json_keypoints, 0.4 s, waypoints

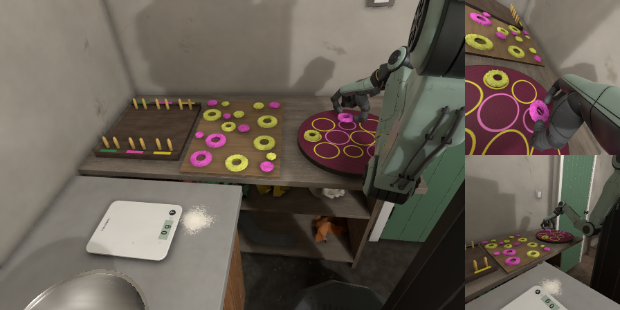R 120 -513 52, 1 -1 -100, 75 -66 1, 28, tips 22 25 129, 22 88 131, 8 54 76, -14 52 68. Base. Camera 251 389 642, 24 -72 -66, -97 -25 -8
{"arm": {"points": [118.9, -511.7, 172.1, 101.7, -496.9, 51.9, 137.6, -528.3, 52.4], "thumb": [22.0, 24.6, 129.0], "index": [22.0, 88.4, 131.1], "middle": [8.0, 54.3, 76.0], "ring": [-13.6, 51.6, 67.7]}, "base": [0.0, 0.0, 0.000]}

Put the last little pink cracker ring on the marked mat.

{"arm": {"points": [111.3, -511.0, 149.8, 99.1, -500.8, 29.8, 123.3, -522.0, 29.8], "thumb": [22.9, 31.5, 127.2], "index": [23.2, 81.6, 129.2], "middle": [8.0, 53.8, 76.3], "ring": [-13.7, 51.6, 67.6]}}
